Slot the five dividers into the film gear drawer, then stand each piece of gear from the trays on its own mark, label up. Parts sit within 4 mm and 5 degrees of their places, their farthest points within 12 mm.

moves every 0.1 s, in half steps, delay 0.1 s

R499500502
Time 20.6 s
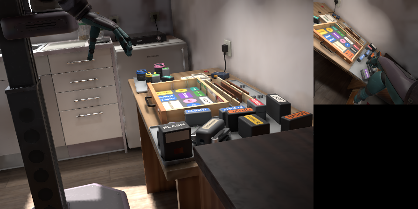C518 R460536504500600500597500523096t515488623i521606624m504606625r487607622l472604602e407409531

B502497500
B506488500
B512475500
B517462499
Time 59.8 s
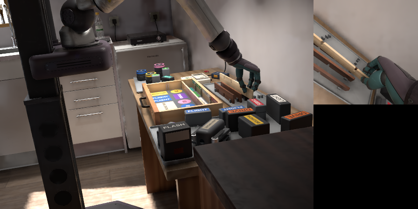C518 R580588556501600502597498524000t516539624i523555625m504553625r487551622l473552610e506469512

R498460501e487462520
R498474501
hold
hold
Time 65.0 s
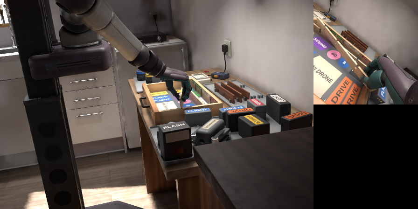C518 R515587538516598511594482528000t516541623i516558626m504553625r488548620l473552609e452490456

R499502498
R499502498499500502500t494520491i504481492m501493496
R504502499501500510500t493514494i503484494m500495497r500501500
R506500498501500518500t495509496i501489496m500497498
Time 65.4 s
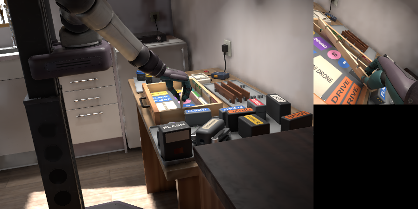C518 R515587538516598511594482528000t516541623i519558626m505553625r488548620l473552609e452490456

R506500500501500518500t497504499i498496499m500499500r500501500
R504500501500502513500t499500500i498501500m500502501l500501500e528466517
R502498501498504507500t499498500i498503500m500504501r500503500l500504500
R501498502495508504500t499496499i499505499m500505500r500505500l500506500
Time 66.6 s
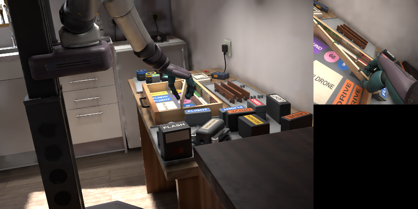C518 R517586543506600504599494514017t515531624i521563625m504563625r487563621l472565609e471483465

R508500577495520504500e606552562
R509500579497516503500e600548569
R509500581497512503500e592546573
R507500581497510503500
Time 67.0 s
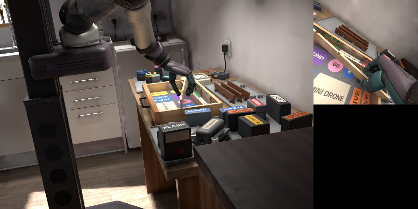C518 R518586555504600501600496502017t515530624i521563625m504563625r487564621l472566609e490493476

R507500581497508503500
R508500577497508503500
R506500571499508502500e561530572
R506500561498506501500e548532565
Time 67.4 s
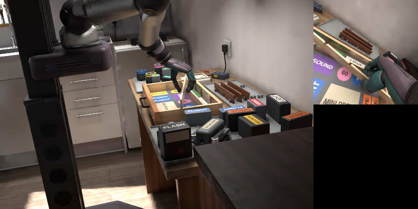C518 R520586568503600499600497497017t515530624i521563625m504563625r487564621l472566609e502498488

R504500549498506501500
R502500535
R502498522
hold
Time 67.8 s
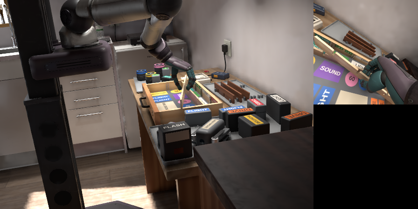C518 R521587574502600498600498495017t515530624i521563625m504563625r487564621l472566609e506501494

hold
R498500501t500504500i500496500m500496500r500496500l500495500
hold
Ri500495500m500495500r500496500l500494500
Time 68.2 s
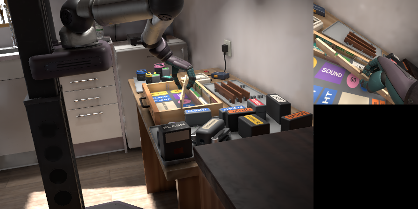C518 R521586576502600498600498494014t515532624i521561625m504561625r487562621l472563609e507501496

Rt500503500i500495500m500495500r500496500l500494500
Rt500503500i500495500m500495500r500496500l500494500
Rt500503500i500495500m500495500r500496500l500494500
Rt500503500i500495500m500495500r500495500
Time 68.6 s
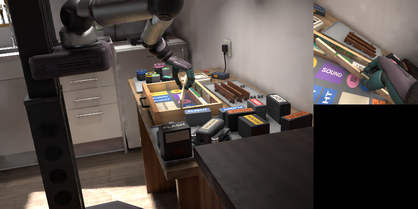C518 R521587576502600498600498494004t515536624i521556626m504555625r487557621l472556609e507501495

Rt500502499i500498499m500500499r500494500l500497500
Rt500505498i500498498
Rt500506498m500501499
Rt500507498i500496499m500498500l500497500
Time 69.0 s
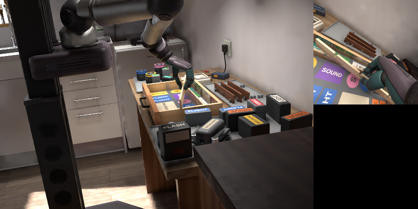C518 R521587576502600498600498494003t515536624i521555625m504554625r487551622l472552609e507501495

hold
hold
hold
R498488501
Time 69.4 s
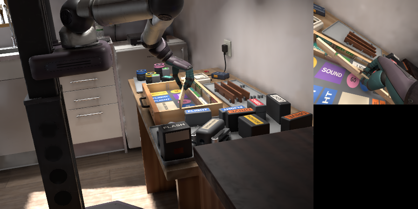C518 R521587576502600498600498494002t515536624i521554626m504553625r487551622l472550610e507501495

R496476501
R488470503501492502500
R479470508499484504500
R469478513499474504500
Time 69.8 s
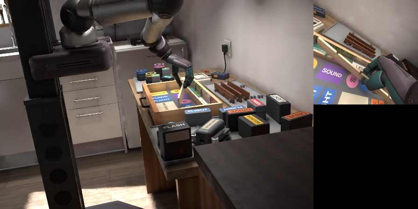C518 R520584576502600498600498495002t515536624i521554626m504553625r487551622l472549609e507499495

R463488515498468507500e493480490
R459496516498466507500e494488493
R461500516498466507500
R467502514499472504500
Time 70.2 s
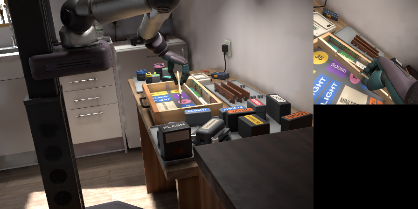C518 R516582578499600498600501510002t515536624i521554626m504553625r487551622l472549609e506496494

R474502512499478504500
R483500507501486502500
hold
hold
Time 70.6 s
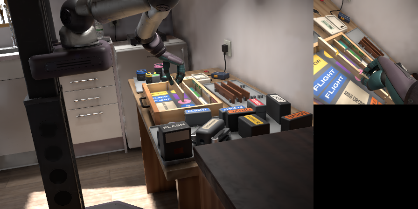C518 R511582580497600497597504523002t515536624i521554626m504553625r487551622l472549609e505494494

hold
hold
R498500501499498498500
R496502501500498494500
R496504501500496492500
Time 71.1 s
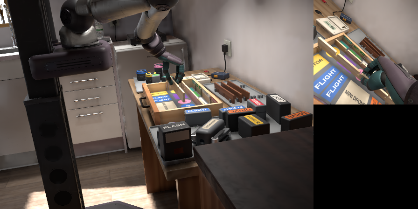C518 R511582580497600497597504524002t515536624i521554626m504553625r487551622l472549609e505494494

R496506501501496489500
R496508501499496490500
R496512501500498492500
R497514503498498494500t501506499m500498499
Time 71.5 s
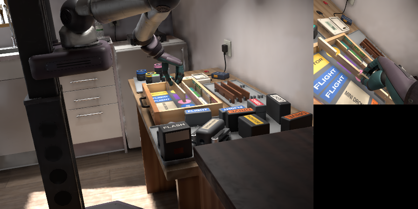C518 R511583581502600497596499526002t515536624i521554626m504553625r487551622l472549609e506496495

R497516503497500497500
R499512502
hold
R499504502e503510503
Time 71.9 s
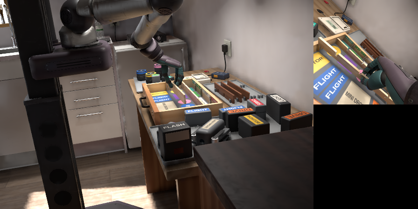C518 R511586581504600496596497527002t516536624i521554626m504553625r487551622l472549609e508498497

R497502505e502514501
R497502505502500499500e501512496
R497504503504500501500
R498506501
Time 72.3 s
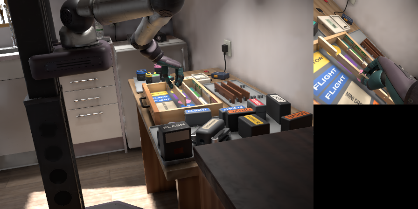C518 R511586581504600496596497527002t515536625i521554626m504553625r487551622l472549609e508500497

R498508501506500500500
R498508501506500500500
R498506499506500500500
R498504499
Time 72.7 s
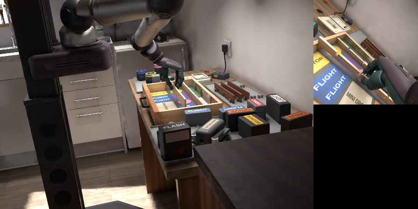C518 R511588581504600498596497526002t515536625i521554626m504553625r487551622l472549609e507501495

hold
hold
hold
R498498501t502509497i499495498m501497498
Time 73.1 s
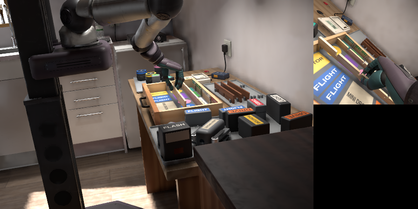C518 R511588581504600500596496526002t515536624i521554626m504553625r487551622l472549609e506501494

R498496499t503515495i499492497m501496498r501498499
R498490499t504521492i499489495m501494497r501497499
R498482499
R498474501
R498468501i499489496
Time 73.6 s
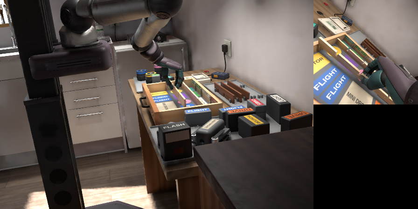C518 R510587581504600500596497527001t516537624i521554625m505552625r488550622l472549609e506500494

R500474500i499488496
hold
hold
hold
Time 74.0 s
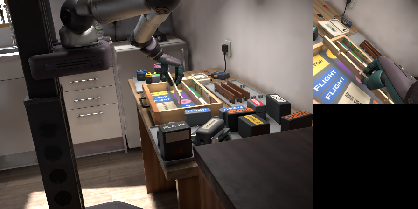C518 R511583581504600500596496526001t516538624i521555626m505552625r488549621l472549609e506497494

hold
R498496499t501517494i499489496m500495498
R498492499t501514495i499490496m500496498r500499500
R498490501t500511496i499492496m500497498r499500500
R498490501t500510497i500493497m500497499
Rt500509498m500498499
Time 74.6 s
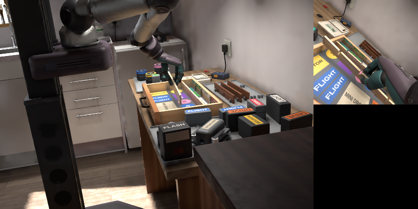C518 R511582581504600500596496526001t516537624i520555626m504552625r487550622l472549609e505495494

Rt501508498i500494498r501499500
Rt501507498
hold
Rt500507498
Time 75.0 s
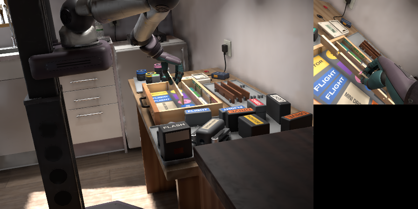C518 R511582581504600500596496526002t516536625i521555626m504552625r488550622l472549609e505495494

Ri500495499m500498499
Rt500507498
hold
hold
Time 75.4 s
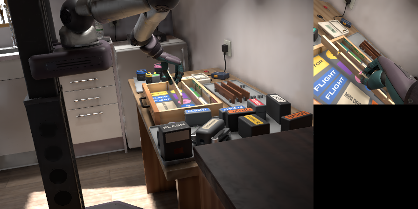C518 R511582581504600500596496526002t516536625i521555626m504552625r488550622l472549609e505495494

Ri499495498
Rt500506498
hold
hold
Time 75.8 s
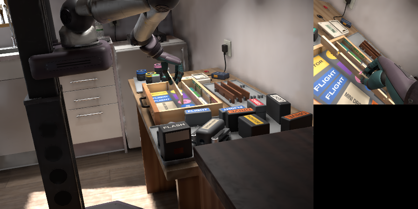C518 R511582581504600500596496526002t516536625i521554626m504552625r488550622l472549609e505495494

hold
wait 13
R499500498498498501500
R501502498494496502500e501500502
R503506497492496502500e504496505
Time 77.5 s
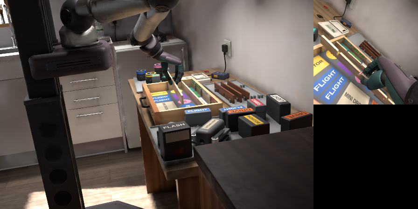C518 R511582581504600499596497527002t516536625i521554626m504552625r488550622l472549609e505495494

R502506499490496503500
R502510499492496500500
R502512501492496500500
R501514502494498500500
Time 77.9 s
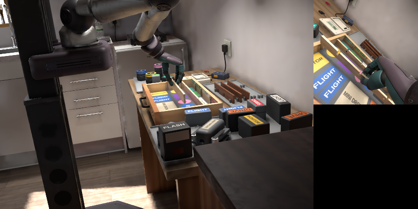C518 R511583581503600494596499529002t516536625i521554626m504552625r488550622l472549609e506494496

R499514502
R498512501496500499500
R498508501
R499504502t499507498i500496499m500499500
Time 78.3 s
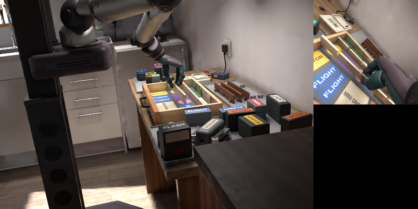C518 R511586581503600492595500530002t516536625i521554626m504552625r488550622l472549609e508495498

R497502505500500500500
R497502505502500501500
R499504502504500501500
R498506499504500501500
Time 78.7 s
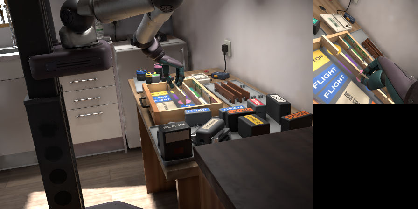C518 R511586582502600492595500530002t515536625i521554626m504552625r488550622l472549609e508496499

R499508498506500500500
R497508497
R499506496504500501500e491516484
R499504496504500501500e492510486
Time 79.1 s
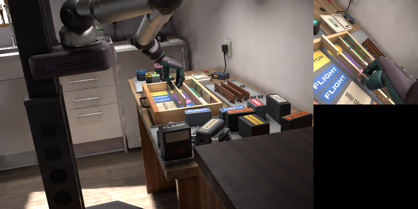C518 R511587581502600495595499530002t515536625i521554626m504552625r488550622l472549609e507497497

Re494506485
hold
hold
hold
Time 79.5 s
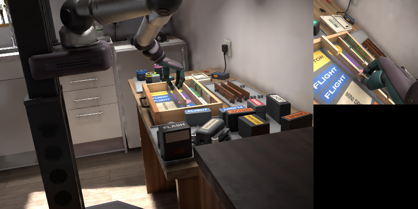C518 R511588581502600497595499530002t515536625i521554626m504552625r488550622l472549609e507498495

R498502499t501510497i499495498m500498499
R498504499502500499500t502518494i499491496m500496498
R498506499t503526489i499486494m500494497r500498499
R499510498t503526489
R499522498t503526489i499485494m501493497r500497499
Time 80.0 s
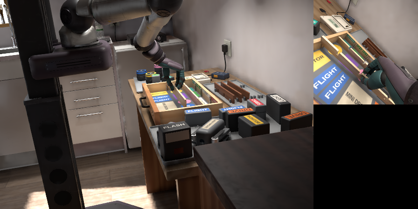C518 R511588581502600497595499530000t516538624i521554626m504552625r487550622l472549609e506499495

R499534498
R498542501e506534507
R498544501m500493496e506540505
R498538501
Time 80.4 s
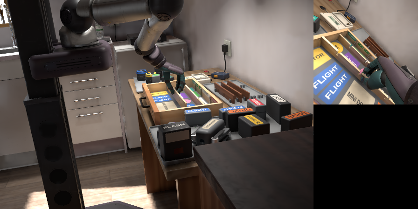C518 R511594581502600497595499530000t516538624i522554626m505552625r487549622l472549609e507503495

R498530499
R498520499
hold
hold
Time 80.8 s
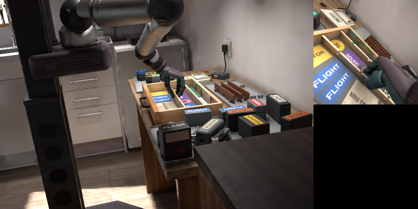C518 R511597581502600498595499530000t516538624i522554626m504552625r487549622l472549609e507506496

hold
R500508500t501520492i499489495m500495498
R500506500t500507498i499496499m500498500r500499500
R500502500t500499500i500501500m500501500r500501500l500501500
R499496498t500497500i500503500m500503500r500504500l500504500
R499480498501500502500t500496500i500505500m500505500r500505500l500505500
R498462499502500501500t499489499i500514499m500514500r500517500l500519500e492470488
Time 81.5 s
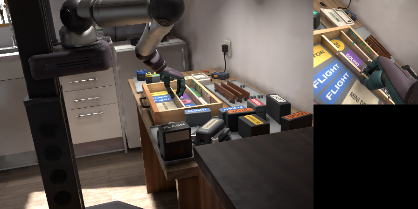C518 R511596581502600497595499530006t516534625i522557626m504554625r487552622l472553609e507505496

R498450499505500503500i500511499m500512500r500516500l500516500e486464479
R498450499505500503500t499495500i500507500r500511500l500511500
R499464498l501504499
R498478501
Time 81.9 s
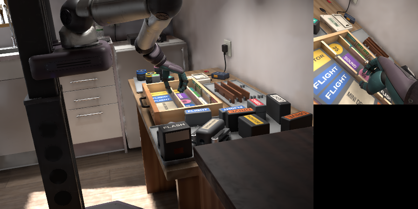C518 R511590581500600499596500530026t515526624i522567625m504566625r487567622l472568610e506501494

Rt500501500
R498496501t500501500
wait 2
Rt500499500i500501500
Rt500491502i500511502m500506502r501495497l500499500
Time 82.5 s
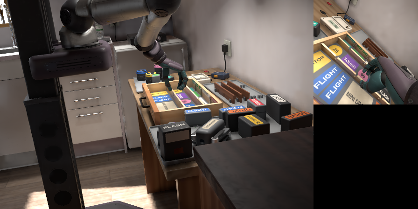C518 R511588581500600500595500530024t515527624i522567626m504566625r487567622l473569609e505498493

Rt500477502i501525502m501520503r502481484l503487495
Rt500467500i502533499m502532502r503472463l506472479
Rt500470497m502532499r502479454l506471461
Rt500481496i501515496m502522497r501493465l502484460
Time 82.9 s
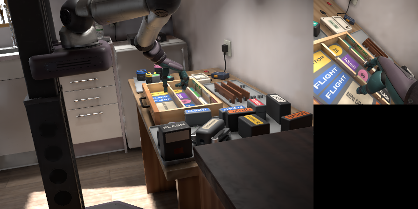C518 R511588581500600500595500530086t515496625i523599626m506596628r490539587l478541588e505498493

Rr500501481l501497475
Rr500502494l500501490
Rm500501500r500501497l501500498
Rr500500498l501500498
hold
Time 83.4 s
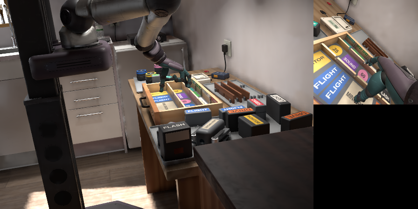C518 R511588581500600500595500530096t515488623i524606624m507607625r490540567l479538562e505498493

Rl500500498
Rr500500499
Rl500500499
Rl500501499
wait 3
R500492500
R502484499t500510502i500492502m500494500
R511476501t500517502i500484502m500488500
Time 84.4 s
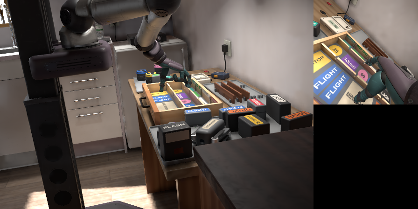C518 R512588581500600500595500530096t515489623i524604624m507605625r490540566l479539560e505498493

R523470501500502500500t500516501i500485501m500488500
R541470505t500511500i500490500m500488500e494472500
R559472508500504500500t500510500i500491500m500488500e496474499
R576478511500504500500t500514500i500490500m500488500e499478504
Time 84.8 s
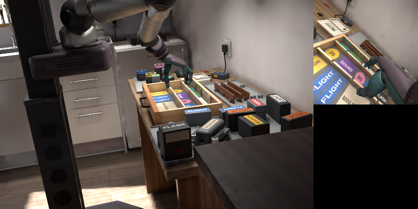C518 R517583582500600500596500529066t515507625i523587626m506589625r490540566l479539560e504493493

R587482512500506500500t500513500i500490500m500488500e503480510
R594488514502506499500t500511500i500490500m500488500e506484515
R598492513502506499500t500509500i500488500m500488500e508490521
R598494513500506500500t500509500i500487500m500488500e511496517
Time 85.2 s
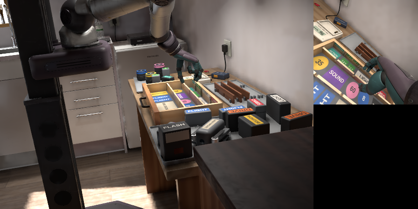C518 R531581584500600500597500526037t515522625i523574626m506574625r490540566l479539560e505490494

R598496513500506500500t500510500i500487500m500488500
R598498513499506498500t500504500i500493500m500494500
R598500515501506498500t500504500i500496500m500494500
R598502515501506498500t500503499i500497499m500498499e517508530
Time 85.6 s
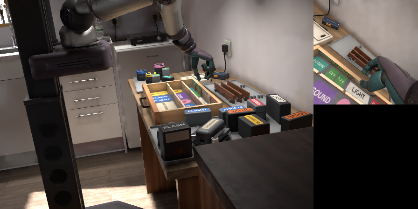C518 R546581586500600500597500523018t515529625i524562626m506564626r490540566l479539560e507490498

R598504515502506499500t501511497i499494498m500494498r500500498l500500498e518512532
R598506513500506500500t500502500i500500499m500499500r500499500l501500500e520520534
R598508513500506500500i500502500r500500501e522522537
R593510512499506498500r500500501l500500501e522524537
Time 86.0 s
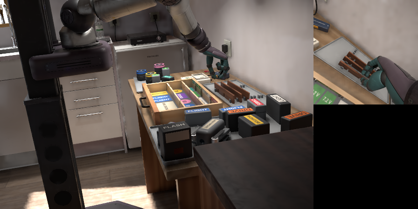C518 R559582588499600500598501520009t515535624i523559625m506560625r490540565l479539559e509491502

R587514512
R574518509499504498500
R561520507500504500500
R545520505
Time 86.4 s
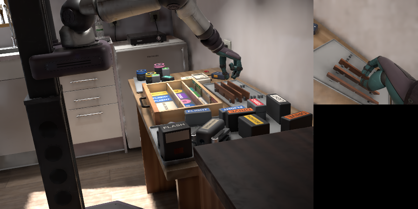C518 R573585590500600500598500518013t515533625i523561625m506561625r490540566l478539560e512495508

R530520504
R517518501
R509516502
hold
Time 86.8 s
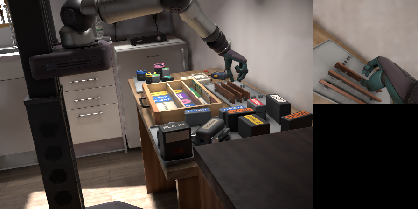C518 R578588590499600500599501517013t515533625i523561625m506561625r490540566l478539560e514498512

R502506499
hold
hold
hold
